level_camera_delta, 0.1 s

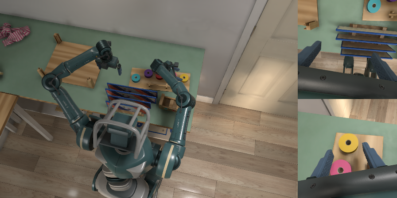R 147 1522 893, 67 74 13, 20 -1 -98, 65. L -252 1334 819, 0 100 0, 94 0 -34, 110. Base. Camera 1601, -2 90 43, 100 3 0

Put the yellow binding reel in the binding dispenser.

R501503501500501499500 L500500500 B500500500
